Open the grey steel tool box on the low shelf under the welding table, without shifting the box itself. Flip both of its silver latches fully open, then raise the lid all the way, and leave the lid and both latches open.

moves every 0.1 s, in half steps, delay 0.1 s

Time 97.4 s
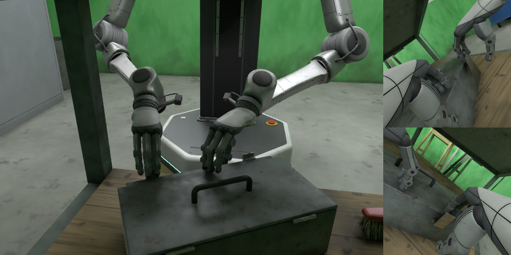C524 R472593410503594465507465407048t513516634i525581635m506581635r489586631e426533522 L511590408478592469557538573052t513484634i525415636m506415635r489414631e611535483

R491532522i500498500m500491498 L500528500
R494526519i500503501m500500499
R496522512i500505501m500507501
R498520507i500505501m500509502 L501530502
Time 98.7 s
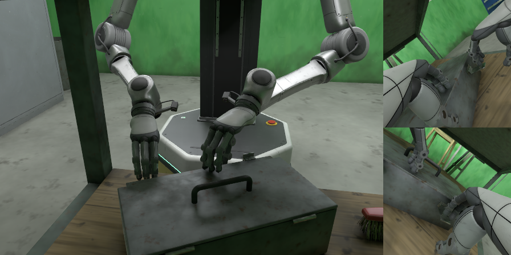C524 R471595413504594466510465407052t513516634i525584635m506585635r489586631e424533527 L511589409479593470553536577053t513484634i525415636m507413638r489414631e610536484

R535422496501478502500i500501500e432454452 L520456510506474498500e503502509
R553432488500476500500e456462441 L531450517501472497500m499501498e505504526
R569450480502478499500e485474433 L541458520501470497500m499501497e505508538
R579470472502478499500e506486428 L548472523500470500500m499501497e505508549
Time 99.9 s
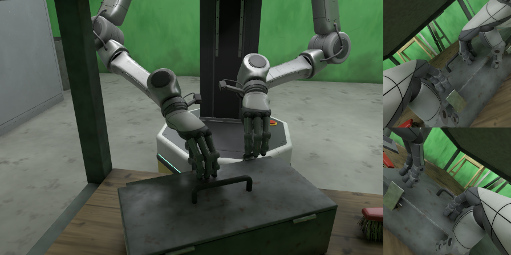C524 R502590402516594469543465417053t513516634i525585635m506586634r489586631e428528501 L533587419497594466506534594053t513484634i525415636m506415635r489414631e609540507

R499522503
Rm501499502
hold
Rm501498503
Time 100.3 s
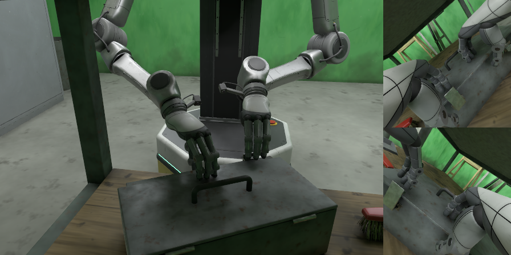C524 R502590402517593467543463417053t513516634i525586635m506586634r489586631e429529503 L533587419498594466507534594053t513484634i525415636m506415635r489414631e609540506

hold
hold
Ri499499501 L499500498
Rm501498504
hold
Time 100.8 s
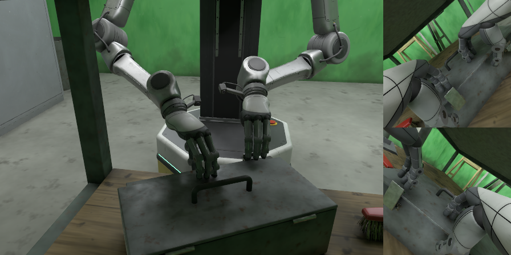C524 R502590402517593467542463418052t513516634i525585636m507585635r489586631e429529503 L533587418498594466507534594053t513484634i525415636m506415635r489414631e609540506

hold
hold
R501526502i500500499 L499508504
R501528502m500499503 L497516510
L497518510
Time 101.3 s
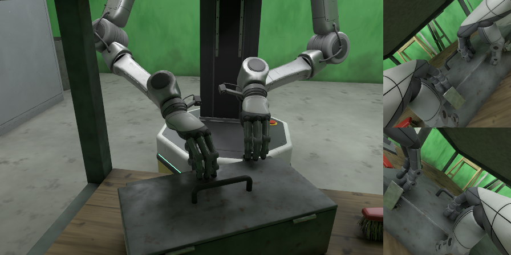C524 R502590402517593466542462418052t513516634i524585635m507585635r489586631e430530503 L532589419498594466507534594053t513484634i525414636m506415635r489414631e609540507

L497518510
R499528503m501500503 L496518514
L495518517i501505500
L494518519i501508500m500504500
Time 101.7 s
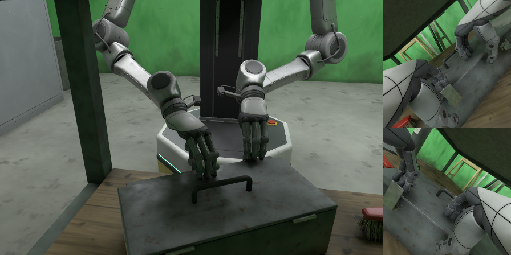C524 R502590402517593466542462418052t513516634i524585635m506585635r489586631e430530504 L532590421498593464506536593059t513484634i524408635m506410635r489414631e608541509

Rm501500504 L492518524i501511500m500507500e498502507
L489520529i501513500m501510499e497502510
L490526533i500514500m501511499e495502515
L494534530i500507499m501513499e492502513
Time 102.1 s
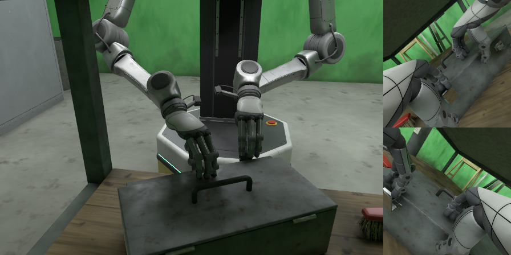C524 R502590402517592466542462418052t513516634i524585635m507586635r489586631e430530504 L530592427498593463506537593055t513484634i525419635m506405636r489414631e608541511

L492542531506500500500i499503500m501519499e492502513
L493532517m500505500
L496524512i500498500m500497500
L498520507i500495500m500495500
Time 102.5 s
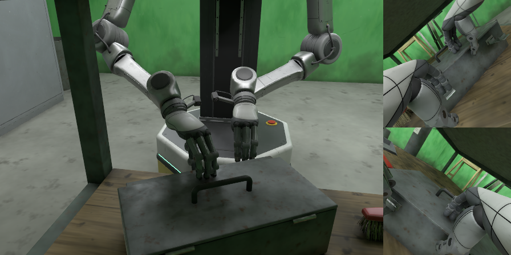C524 R502590402517592466542462418052t513516634i524585635m507586635r489586631e430530504 L528598431498594465506535593049t513484634i525420635m506417634r489414631e606541514

L501518504i500495500m500495501
L500516500
Rm500499504 Lm501498503
L501514497i500499500
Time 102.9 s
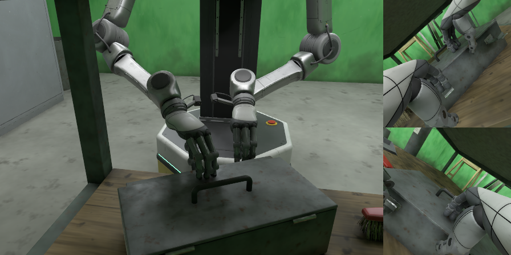C524 R502590402517592466542462418052t513516634i524585635m506585635r489586631e430530504 L528599432498593464506536593052t513484634i525415635m506415633r489414631e606541514

hold
L501510497t500502500i500497500m501496504r500498500
R499524504501500497500 L501492502t499505500i500494500m501492504r500495500
R500516506491500493500m501500503 L501468508t499508500i500491500m501487503r500492500
R501506508483498489500 L501440521t498510500i500490500m501488500r500490500
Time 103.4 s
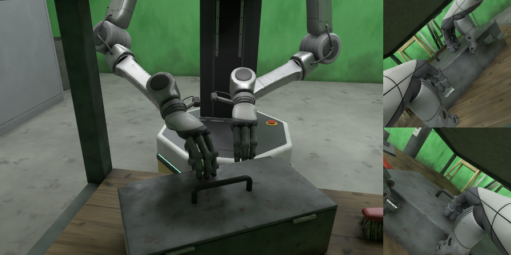C524 R502590402520590461541456420052t513516634i524585635m506586637r489586631e434534510 L528595433498594465506535594064t512488634i525409635m507407637r489409631e606541516

R500494506476498487500 L503426537t498511500i500489500m500491498r500489500e514494529
R498486501472500487500m500499499 L501424551t498511499i500489500m499493498r500489500e515492535
R499490496471502485500m500500497 L500432559t498511500i500489500m499492499r500489500e509492543
R500498494474502486500 L500446555t498511500i500490500m500490500r500490500e504492541
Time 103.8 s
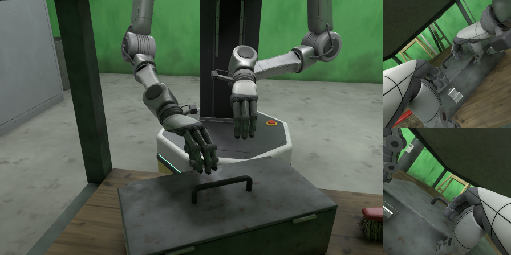C524 R503587401530578444536437431052t513516634i524585635m507585637r489586631e457542525 L528580443497594466506534594090t510502634i525395635m506395635r489395632e609540524

R502504493477502489500 L500460549t499508499i500495500m500492500r500492500e504492535
R504504492485502493500 L498474537i500497500
R502504493490502495500m499500500 L499484526
R501502496 L501492515t500501500
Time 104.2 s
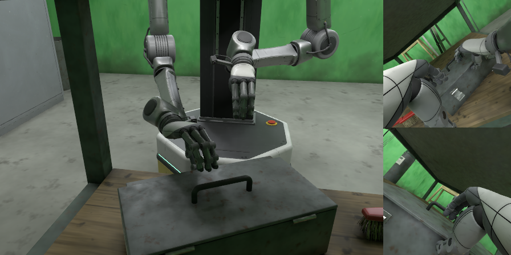C524 R504588399534567434531426440052t513516634i524585635m507585635r489586631e471543525 L528573451498594466506534594104t509510633i525389635m507388635r489387632e610539530

hold
R500500500 L500500500i500498499
hold
hold
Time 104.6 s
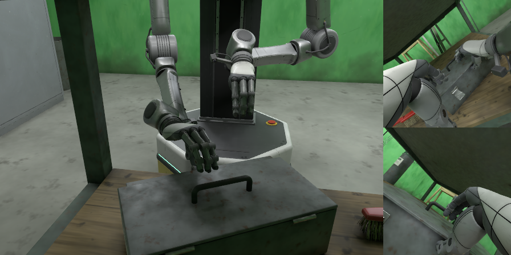C524 R504588399534567434531426440052t513516634i524585635m506585635r489586631e471543524 L528573451498594466506534594104t509510633i525392636m507388635r489387632e610538531

hold
L499500503
hold
hold
L501500502
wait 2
R500488500
R502476499
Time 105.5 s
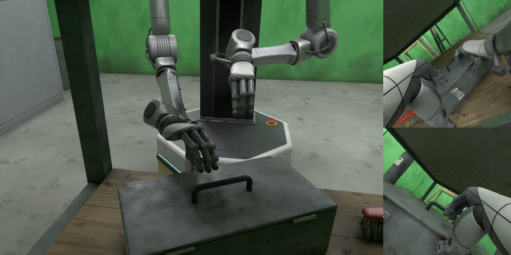C524 R504588399534567434531426440052t513516634i524585635m506585635r489586631e471543525 L528573452498594466506534594104t509510633i525392636m506388635r489387632e610538531

R501466497
R502456493
R507442483497500499500t501505500
R508430469495500498500
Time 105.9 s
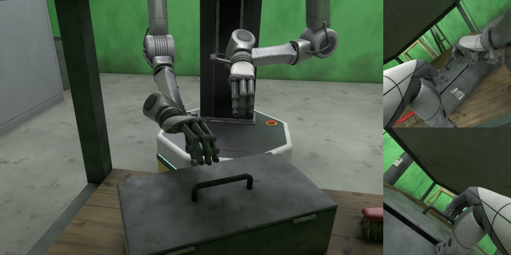C524 R504578397534567434530426440058t512511634i524585635m506585635r489586631e467543525 L528573452498594466506534594104t509510633i525392636m507388635r489387632e610538531

R513420464492500496500t501508500
R514414461493500498500t501509500
R516414454495500498500t502509500
R517420445t502509499
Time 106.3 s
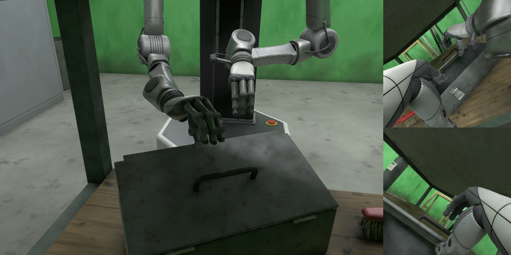C524 R507561388535564431528423443055t513514634i524585635m506585635r489586631e461542518 L528573452498594466506534594104t509510633i525392636m507388635r489387632e610538531

R520428438496498499500
R525436432t501508499
R525450427497500499500
R524462424
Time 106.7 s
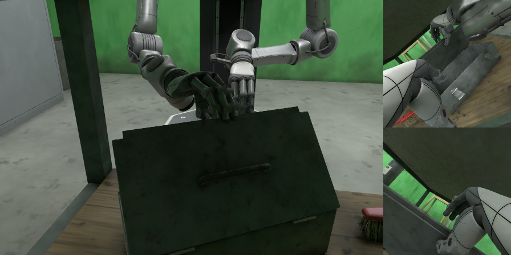C524 R512547373536562431528422445049t513519634i524585635m506585635r489586631e459537502 L528573452498594466506534594104t509510633i525392636m507388635r489387632e610538531

R524478424497500499500t500503500
R525492427496500499500
R524500434t500500501
R520506442t500499501e548470445
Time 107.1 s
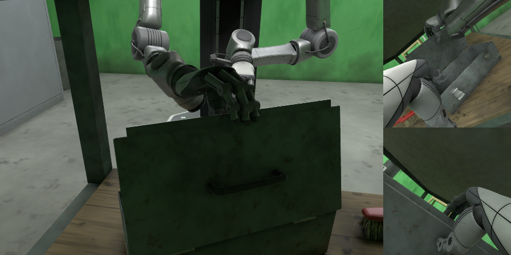C524 R517545358537561430528420446047t514521634i524585635m506585635r489586631e470531487 L528573452498594466506534594104t509510633i525392636m507388635r489387632e610538531

R517510452503502501500t500498500e531470449
R514510457505502502500t499497500e519468453
R512506462508502506500t499496500e507468455
R512504468513500506500
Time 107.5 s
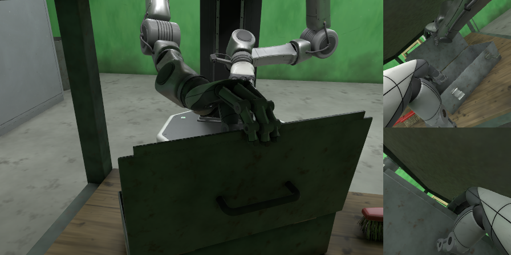C524 R521547347536563431529422444050t513519634i524586635m506585635r489586631e474524476 L528573452498594466506534594104t509510633i525392636m507388635r489387632e610538531

R510504473513500508500i501499500
R505504479513500506500
R503502490508500504500
hold
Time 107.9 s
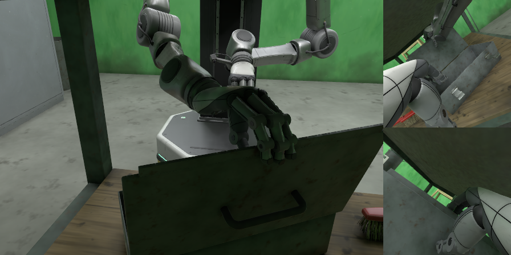C524 R523549341533570437532429437052t513517634i525586635m506585635r489586631e473519469 L528573452498594466506534594104t509510633i525392636m506388635r489387632e610538531

hold
hold
Ri500498501
R499496503
hold
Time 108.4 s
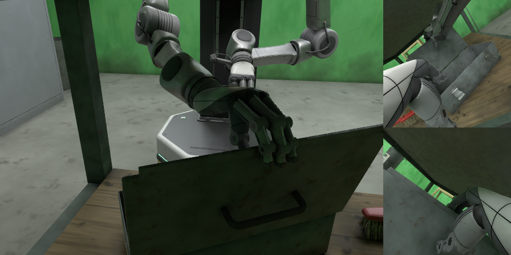C524 R523549341533571437532429437052t513517634i525586636m506585635r489586631e473519469 L528573452498594466506534594104t509510633i525392636m507388635r489387632e610538531

Ri499498500
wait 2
R499486503492500496500t500497500i500501499m500503500r500503500
R497476503485500493500t499494500i500505499m500506500r500506500
R496466506481500490500t499491500i500510500m500509500r500509500e514512516
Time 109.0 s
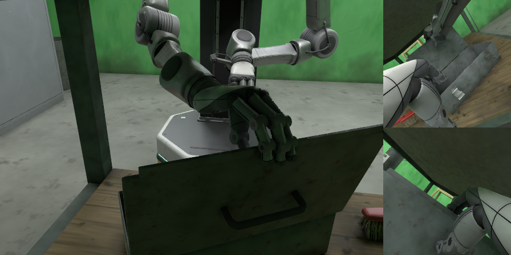C524 R523547341534568435531426440054t513515634i525585636m506587635r489587631e475520471 L528573452498594466506534594104t509510633i525392636m506388635r489387632e610538531

R493464511479502488500t498489500i500512500m500511500r500511500e507516521
R490470527485502493500t498489500i500512500m500511500r500511500
R485482548t498489500i500511500m500511500r500511500
R475494573t498489499i500511500m500511500r500511500
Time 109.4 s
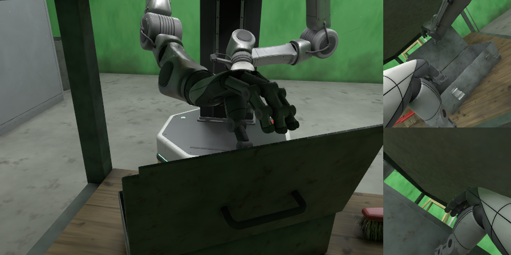C524 R520540347537558427526418449085t510500634i525602636m506602636r489603632e472526479 L528573452498594466506534594104t509510633i525392636m506388635r489387632e610538531

R468506590t498489499i500510500m500511500r500510500
R466516595t499493499r500507500
R466524595503498501500
R466528595507498502500
